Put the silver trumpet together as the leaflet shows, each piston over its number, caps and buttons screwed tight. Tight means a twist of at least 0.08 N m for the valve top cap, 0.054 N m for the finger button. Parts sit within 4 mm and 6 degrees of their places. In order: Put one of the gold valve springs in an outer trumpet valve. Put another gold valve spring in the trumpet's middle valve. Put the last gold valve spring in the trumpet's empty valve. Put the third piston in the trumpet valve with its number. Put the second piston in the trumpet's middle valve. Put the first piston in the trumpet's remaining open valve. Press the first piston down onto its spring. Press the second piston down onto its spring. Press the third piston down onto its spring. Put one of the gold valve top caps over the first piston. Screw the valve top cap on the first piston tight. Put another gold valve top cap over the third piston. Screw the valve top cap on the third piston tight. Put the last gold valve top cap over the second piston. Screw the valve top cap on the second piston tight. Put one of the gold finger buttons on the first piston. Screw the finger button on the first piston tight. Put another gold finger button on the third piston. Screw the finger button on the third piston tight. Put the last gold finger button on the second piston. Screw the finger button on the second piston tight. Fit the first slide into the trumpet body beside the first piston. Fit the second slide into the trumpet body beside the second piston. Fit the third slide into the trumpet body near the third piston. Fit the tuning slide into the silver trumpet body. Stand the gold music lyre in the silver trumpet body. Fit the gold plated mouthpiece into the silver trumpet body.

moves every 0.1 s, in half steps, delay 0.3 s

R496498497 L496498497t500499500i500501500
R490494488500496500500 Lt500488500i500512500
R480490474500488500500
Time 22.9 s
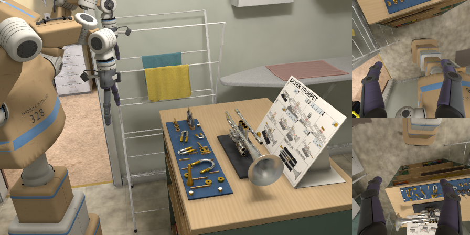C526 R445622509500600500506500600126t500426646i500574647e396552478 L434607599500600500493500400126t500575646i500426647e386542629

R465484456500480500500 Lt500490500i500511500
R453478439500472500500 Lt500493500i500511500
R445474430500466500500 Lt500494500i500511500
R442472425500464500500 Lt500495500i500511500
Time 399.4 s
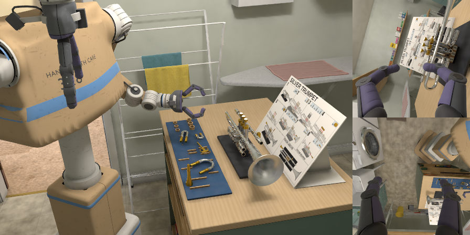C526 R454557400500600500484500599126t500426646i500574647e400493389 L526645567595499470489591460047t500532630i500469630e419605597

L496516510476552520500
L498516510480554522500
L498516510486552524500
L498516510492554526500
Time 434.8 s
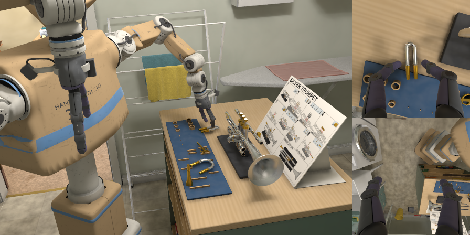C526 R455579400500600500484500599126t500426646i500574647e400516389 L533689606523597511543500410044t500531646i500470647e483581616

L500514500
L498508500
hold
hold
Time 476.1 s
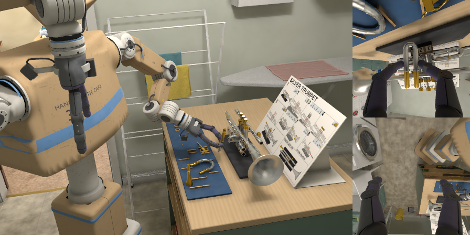C526 R454579400500600500484500599126t500426646i500574647e400516389 L539677541585551490513498599028t500522646i500477646e482626596

L515498452446482489500e449546463
L515502452442482489500e451544459
L517502454442484489500i500515495e467536457
L519502456442488489500
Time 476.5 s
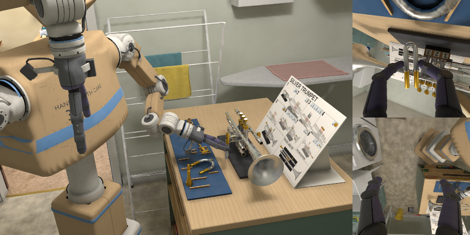C526 R454580400500600500484500599126t500426646i500574647e400516389 L544677528592537487496541591028t500522646i500478646e471638588

L521502456442490491500
L523502460442490491500
L523504468442492491500
L526506474440494493500i500514496
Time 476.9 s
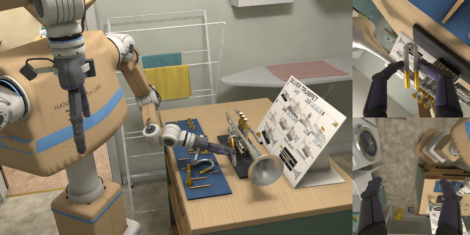C526 R454580400500600500484500599126t500426646i500574647e400516389 L548678519596524484491576564028t500523646i500478646e466645578

L530506482440496493500i500515495
L530508488444498493500
L526508496454500495500
L520504502468500497500
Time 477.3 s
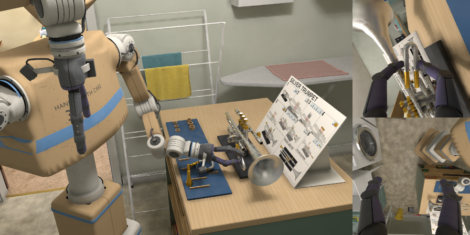C526 R454580399500600500484500599126t500426646i500574647e400516389 L554679513598512482494595530028t500523646i500478646e465648569

L510500504484500498500t500491497i500513496
L502500504494500500500t500494498i500508498
L500498502t500495498i500507498
hold
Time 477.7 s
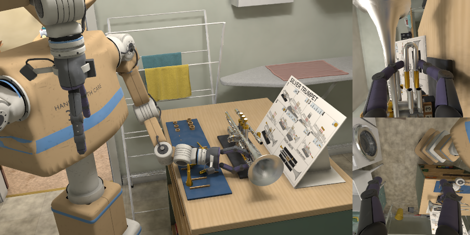C526 R454580399500600500484500599126t500426646i500574647e400516389 L560681512598503480497600500028t500523646i500478646e466649564

L500496502498500500500
hold
L498498502500500500500
hold
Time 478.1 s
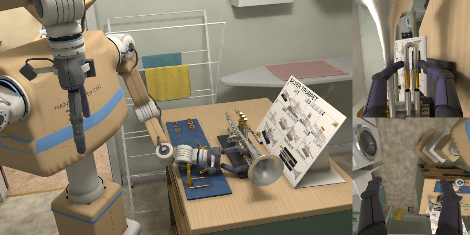C526 R454580399500600500484500599126t500426646i500574647e400516389 L560681512598503480497600499029t500523646i500478646e466649563

hold
L498496500
hold
L498496504500498502500
L496496508
L496496510
L496498512
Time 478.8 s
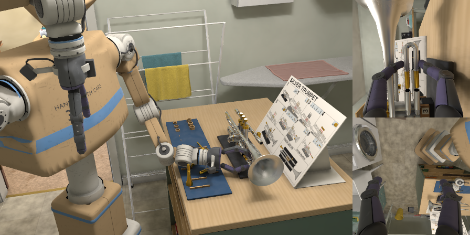C526 R454580399500600500484500599126t500426646i500574647e400516389 L560681512598503481497600499029t500523646i500478646e466649564

L496498512
L496496512
L496496516
L496498520
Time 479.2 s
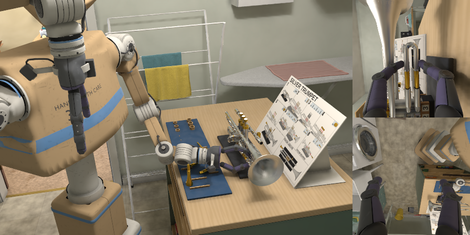C526 R454580399500600500484500599126t500426646i500574647e400516389 L559681515598504481496600499029t500523646i500478646e465649566

L494498524
L494496526
L494496524
L494498524
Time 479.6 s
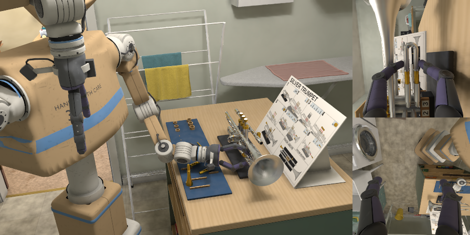C526 R454580399500600500484500599126t500426646i500574647e400516389 L559681518598504481496600499029t500523646i500478646e464648569

L496498518
L496496512
hold
L498496502
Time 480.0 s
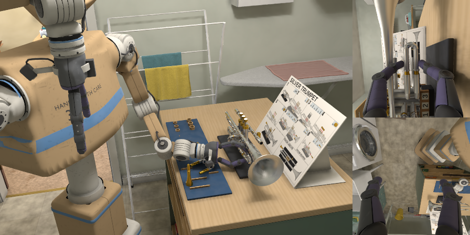C526 R454580400500600500484500599126t500426646i500574647e400516389 L558681524598504481496600499029t500523646i500478646e464647573

hold
hold
L498498502
Lt500496499i500505499
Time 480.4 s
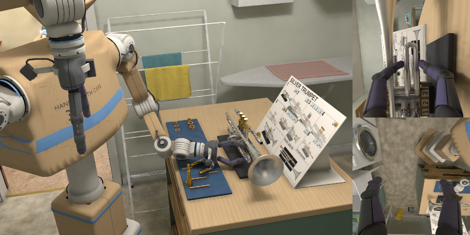C526 R454580399500600500484500599126t500426646i500574647e400516389 L558681524598504481496600499029t500523646i500478646e463647574

Lt500499500i500502500
Lt500501500i500499500
Lt500503500i500497500
Lt500505500i500495500
Lt500505500i500495500
Lt500503500
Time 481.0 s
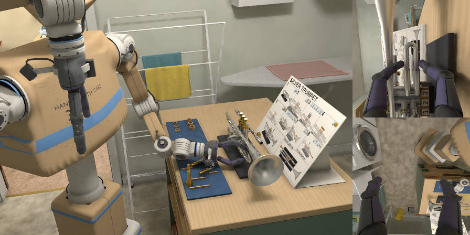C526 R454580400500600500484500599126t500426646i500574647e400516389 L558681524598504481496600499033t500525646i500476647e463647574

hold
L496496500
L488496498
L478496496e496500504
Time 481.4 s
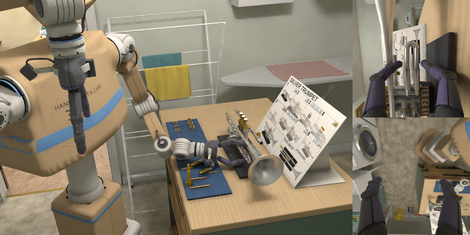C526 R454580400500600500484500599126t500426646i500574647e400516389 L558681524598504481496600499042t500530646i500471647e463647574

L468488493e492500506
L460478491496498502500
L452468499480498508500
L450462511466498515500
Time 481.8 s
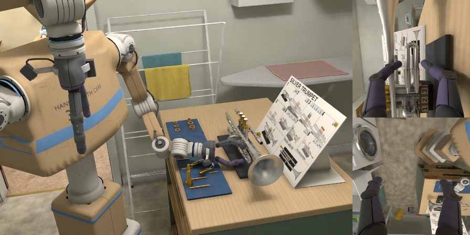C526 R454580400500600500484500599126t500426646i500574647e400516389 L554680523598504481496600499042t500530646i500471647e462647575

L456468515466498513500
L468480513474498508500
L484490506486498504500
hold
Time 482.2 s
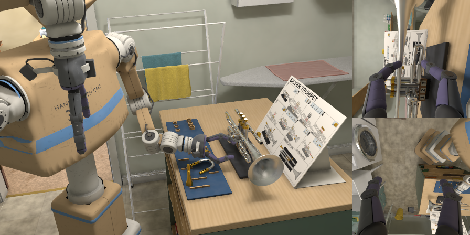C526 R454579400500600500484500599126t500426646i500574647e400516389 L543673525598510482486596478042t500530646i500471647e456645582

hold
hold
hold
hold
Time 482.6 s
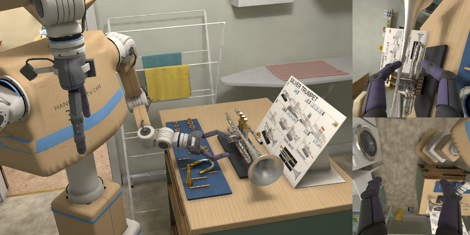C526 R455580399500600500484500599126t500426646i500574647e400516389 L542673525598510482485595474042t500530646i500471647e455645583

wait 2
L500498502
hold
L498498500
hold
Lt500502501i500498501
